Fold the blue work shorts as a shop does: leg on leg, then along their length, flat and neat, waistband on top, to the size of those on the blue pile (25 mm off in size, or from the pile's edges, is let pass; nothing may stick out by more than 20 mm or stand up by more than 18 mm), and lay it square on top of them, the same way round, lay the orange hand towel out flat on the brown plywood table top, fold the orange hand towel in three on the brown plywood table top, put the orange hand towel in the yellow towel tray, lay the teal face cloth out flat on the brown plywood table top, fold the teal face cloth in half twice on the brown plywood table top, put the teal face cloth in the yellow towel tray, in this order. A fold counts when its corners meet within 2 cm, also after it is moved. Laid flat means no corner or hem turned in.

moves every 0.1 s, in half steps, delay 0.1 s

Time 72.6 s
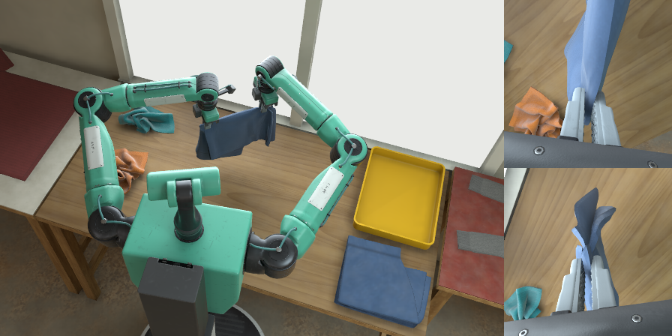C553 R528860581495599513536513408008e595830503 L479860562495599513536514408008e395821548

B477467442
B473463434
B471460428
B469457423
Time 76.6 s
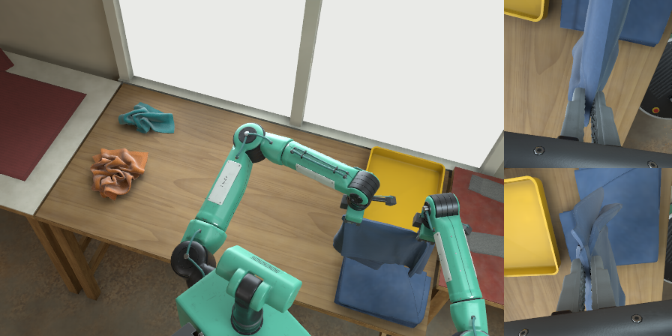C553 R640859457504599513473514405007e646830360 L590859472504599513473513405008e511821514

hold
hold
hold
hold
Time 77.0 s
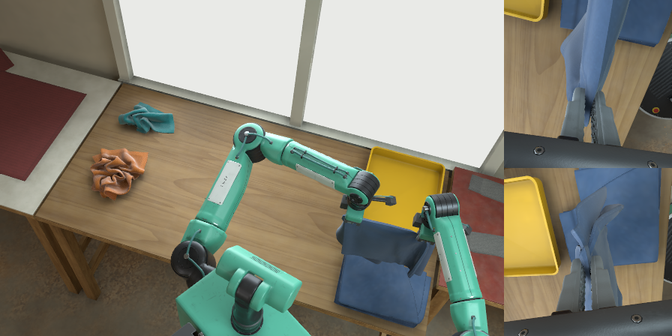C553 R640859457504599513473514405007e646830360 L590859472504599513473513405008e511821514

hold
hold
hold
hold
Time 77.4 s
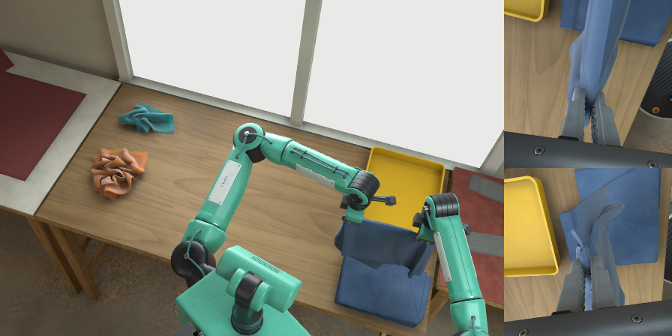C553 R640859457504599513473514405007e646830360 L590859472504599513473513405008e511821514

hold
hold
hold
hold
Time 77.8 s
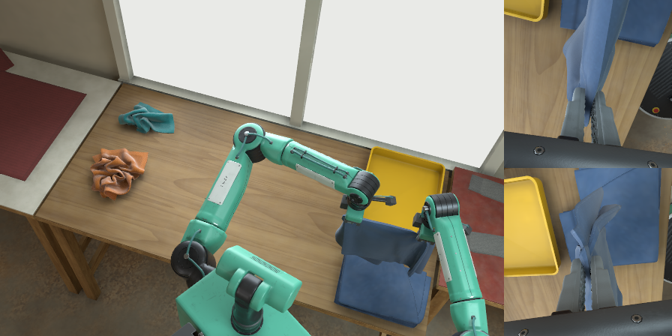C553 R640859457504599513473514405007e646830360 L590859472504599513473513405008e511821514

hold
hold
hold
R502498500 L502498502
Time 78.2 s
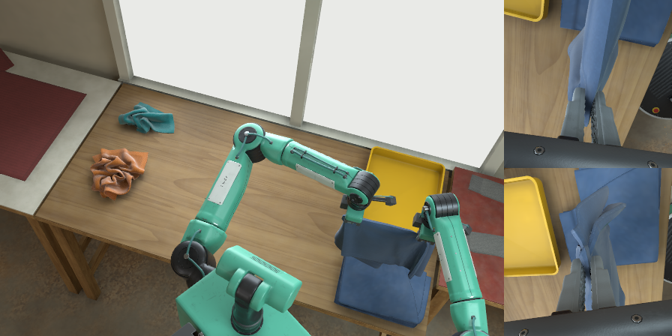C553 R640859457504599513473514405007e646830360 L590859472504599513473513405008e511821514

R506498504 L506498504502500500500
R516498510502500500500 L514498510
R524498515504500498500 L524498515504500500500
R533498523506500498500 L533498523506502498500
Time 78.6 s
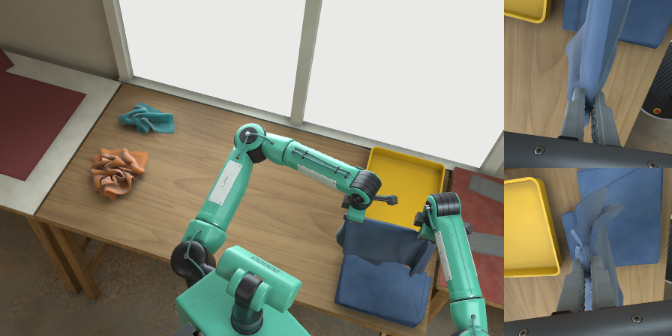C553 R643860459504599514473515405007e646831361 L592859474503599514474514405008e513821513

R539498527506500498500 L539498529506502498500
R541500529506502498500 L539500531506500498500
R539500531506502498500 L539500531508500498500
R539500531508500496500 L537500531508500498500
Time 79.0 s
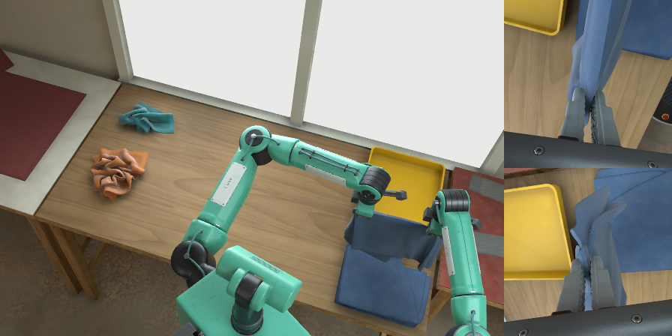C553 R651860466505598518473519406007e645831366 L601860480505598518474519405008e517821511

R537500531508500496500 L535500531506500498500e516498490
R535500531506500498500 L533502531506502498500
R533502531506500498500 L533502533508502498500
R531504535508500496500 L533504535508500496500
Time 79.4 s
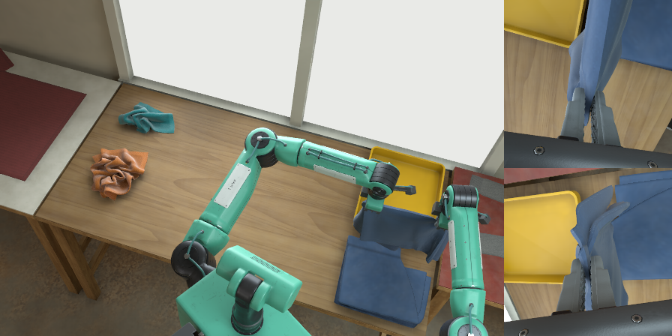C553 R659861473506597522474523406007e643832371 L609860487506597522473523406008e521821509

R533506535508502496500 L533506537508500496500
R533512539510502496500 L531514541510500498500
R531520541510500496500 L531520541510500498500
R525526533510500496500 L525526533510500496500
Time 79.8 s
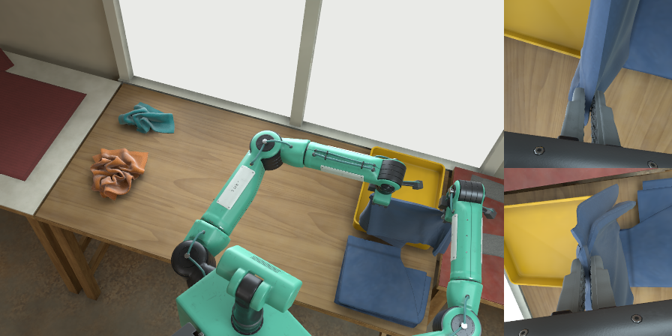C553 R667863481508596528474530408007e640834378 L616863496507596528474529408008e524823507

R517528524510500498500 L517528524510502496500
R506532508510500498500 L504532508510502498500e504512500
R498536494510500496500 L496538496510500498500e504510500
R494542484510502496500 L492542486510500496500
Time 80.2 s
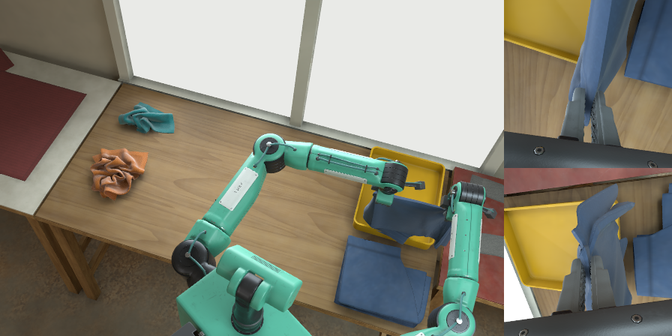C553 R670871486509593534475536410007e641839376 L619870500510593534474536410008e525825507

R491546480508500498500 L489546482510500496500
R489546478508500498500 L489546478510500498500
R487542476510500498500 L487542476510500498500
R483534472510500498500 L483534472510500498500
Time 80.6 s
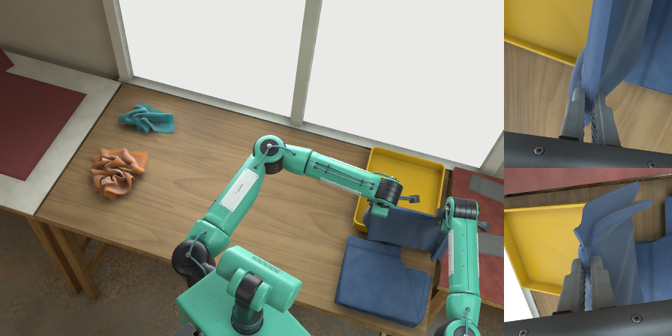C553 R668881482512591541475542413007e646846367 L618881496512590541475543413008e525829508

R481526469510500496500 L481526471510500498500
R479520465510500496500 L477522465510500498500
R477520461510500498500 L475520461510500498500
R475520461510500498500 L475518461510500496500e510500494
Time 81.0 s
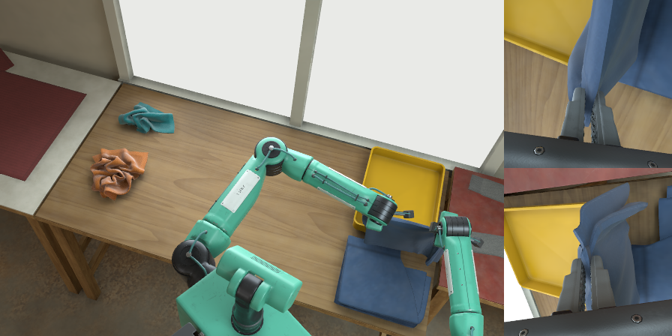C553 R665887475514587547476549416007e650851355 L614887490513587547476549416008e526831508

R475518461512500498500 L475520461510500496500e512498492
R475520461510500498500 L475520463510500498500
R477522463510500496500 L475522463510500498500
R479524463510500496500 L477522465512500498500
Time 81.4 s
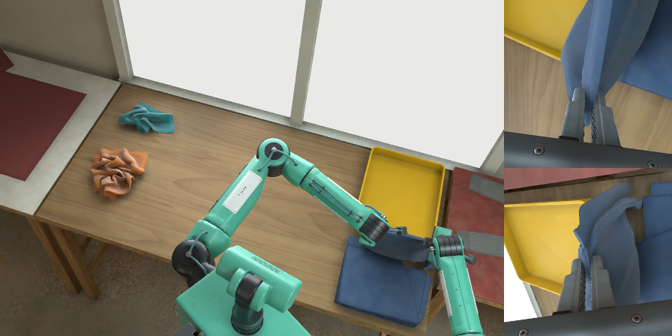C553 R660891467515583554477556420007e651855342 L610891481516583554477556420008e528831507

R479522465510500498500 L479522465510500498500
R483518468508500498500 L481520469508498498500
R485514476506500498500 L485516474506500498500
R490510484504500498500 L490510484504500500500
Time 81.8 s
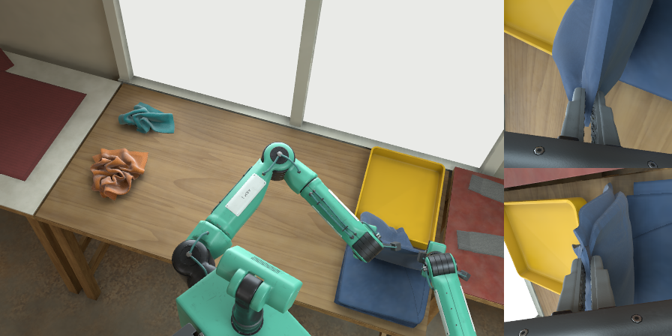C553 R657896460517579559479562424007e652858333 L606896474517579559479561424008e532833504

R494506492 L492504492504500500500
R494500496
hold
hold
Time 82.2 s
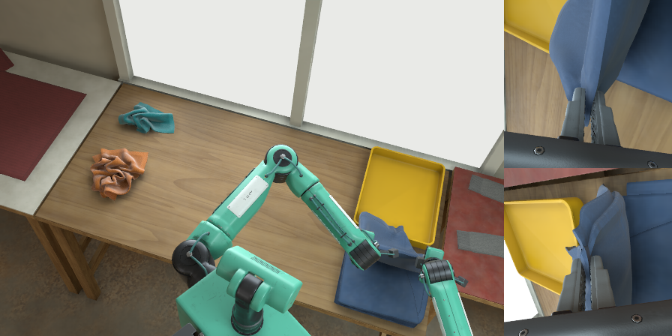C553 R656898458517578560479563425007e652859331 L605898473517578561478563426008e533833504

hold
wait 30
R498500498502500500500 L494500496
R496504496504500500500 L494504494502500500500
R494508490506500498500 L494508490504500498500
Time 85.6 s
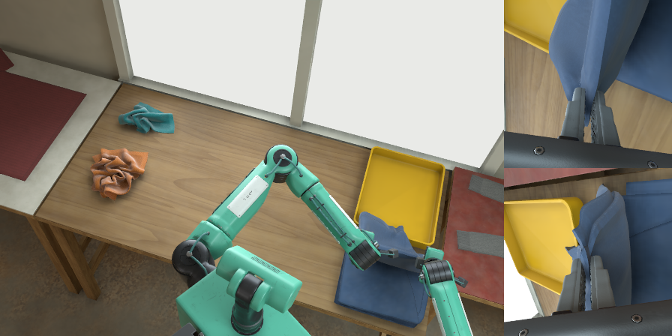C553 R656898458517577561479563426007e652860331 L605898472517577561478563426008e533833503

R492512484506500496500 L492514486508500498500
R487520480508500498500 L487520480510498498500
R487524476512500498500 L485524476512498496500
R487526474514500496500 L485526474512500496500e527508475
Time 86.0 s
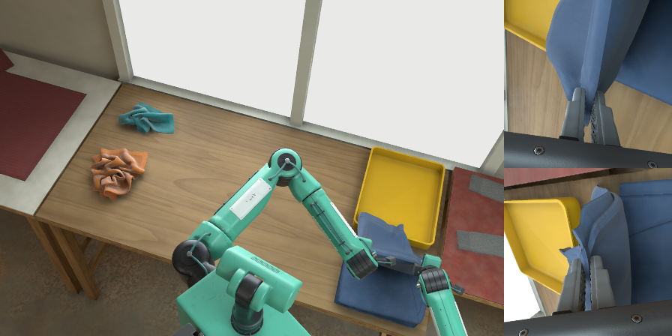C553 R654903454518573566480568430007e651863324 L603903468519573566480569430008e537836500

R487524474512500496500 L485526474512500496500e527494473
R487526474512500496500 L487524474512500496500e533484463
R487526474512500496500 L485526472512500498500e533492463
R487526472512500496500 L485526472512500498500e533492461
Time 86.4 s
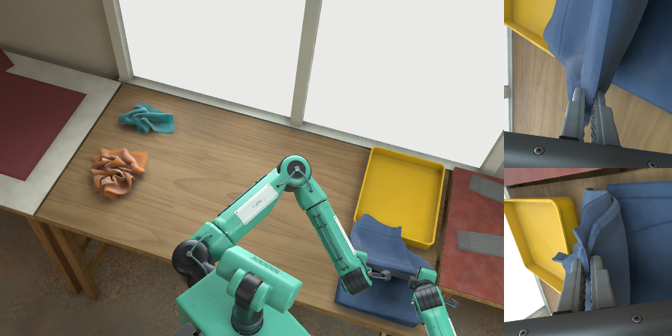C553 R652909448520566572482575436007e649868315 L601909463521566572482575436007e543834493

R487524472512500496500 L485526474512500496500e535490455
R487524472512502496500 L485524474512500496500e535498455
R485526472512500498500 L485526472512500498500
R487526472512500496500 L485524472512498498500
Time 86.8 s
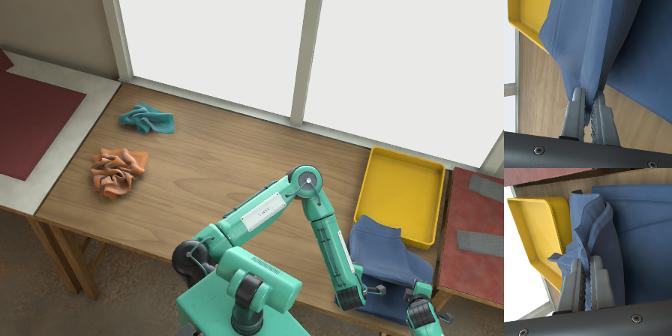C553 R650914442522559578484581443007e646873307 L599915457522559578484581443007e551834484

R487526472512500496500 L485524472512498496500
R487524472512500496500 L485524470512500496500
R487524472512500496500 L485526472512500496500
R487524470512500496500 L487524472512500498500
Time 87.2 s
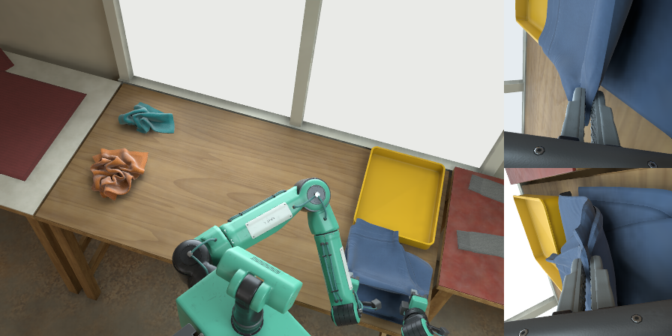C553 R648920437523551583486586451007e642878299 L597920451524551582486586450007e556840477

R485524472512500498500 L487524472510500498500
R487520476510500498500e475532471 L487520474510500498500
R489516482508500498500e477532477 L487514480508500498500
R494510488e482528485 L492508488506500498500
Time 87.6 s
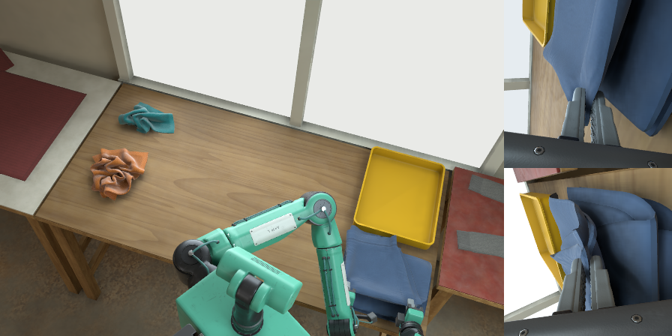C553 R645925431524545586487589457007e637884292 L595925446524545586487589457007e560845470

R496504492502500498500e486522490 L494504492
L496502496
hold
hold
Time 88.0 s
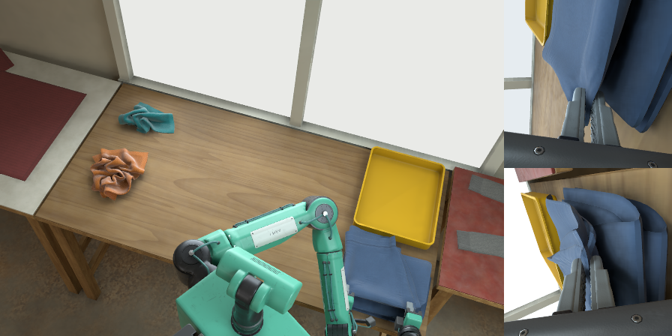C553 R645926430524544587488590458007e635887291 L594926445525544586488590458007e561847469

hold
R498498498
Re494510498 L496500498
R496500494 L496502494
R496504492 L496502492
R498504488e490512490 L498504490
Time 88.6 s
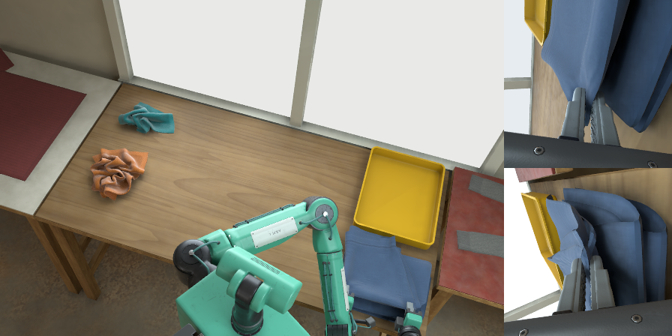C553 R645926430524544587488590458007e634888289 L594927444525544586488590458007e561847468

R498506486 L498506488
R496508486 L496508486
R496506486500502498500e488510488 L496506486
R496506488e486514488 L496506490
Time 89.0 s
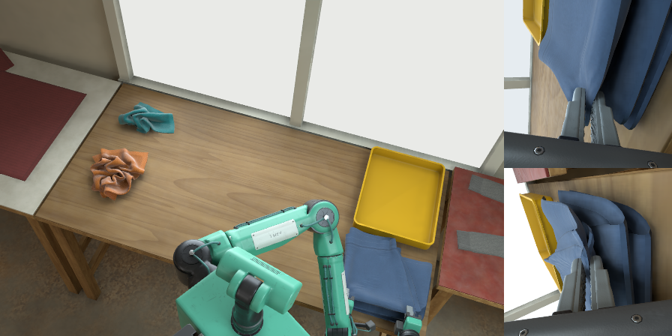C553 R645928427524544587488590458007e631890287 L594928441525544586488590458007e562850466

R498504490e488512492 L498504492
R498502494e492510494 L498502494
R498500496e494508496 L498500496
hold
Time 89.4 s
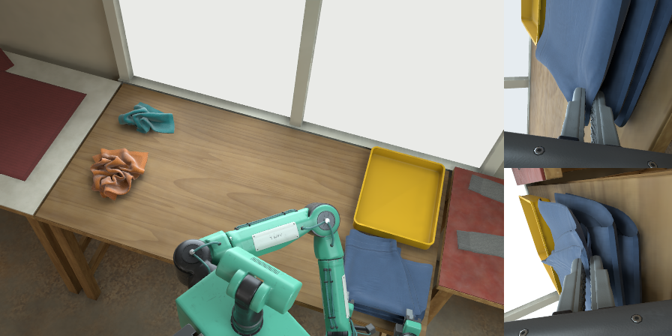C553 R645929425525544586488590458007e629893285 L594929440524544586488590458007e563851465

hold
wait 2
R496498496 L496498498
R496498494e492508496 L496500496502502498500
R496500490500502500500e488514492 L496500494
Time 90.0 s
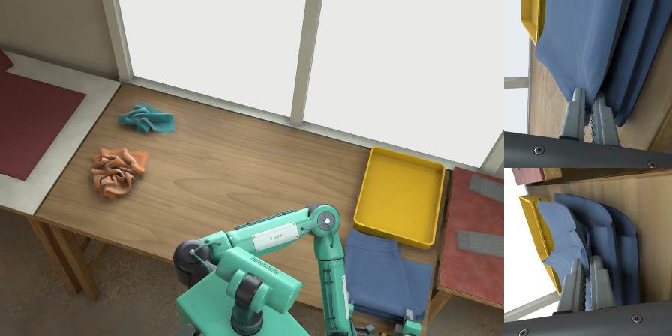C553 R645929425525544586488590458007e628893285 L594929440525544586488590458007e563851464

R494500486500504500500e486512490 L496500494500504500500
R494498488e488510490 L496498496
R496498494e490510494 L496498498
hold
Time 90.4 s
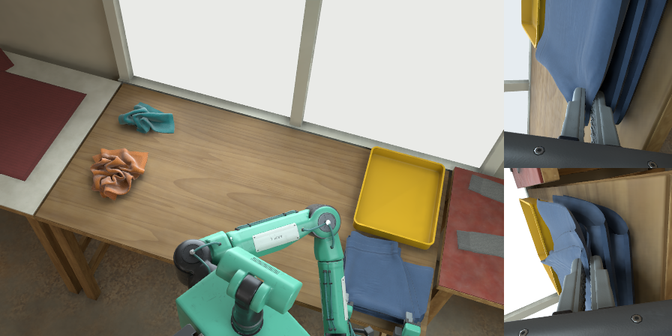C553 R644930423527544586487590458007e625896283 L594930438527544586487590458007e563851464

R498498498
hold
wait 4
R498496500 L498496500
R498494502500500500513e496508502 L498494502500500498513
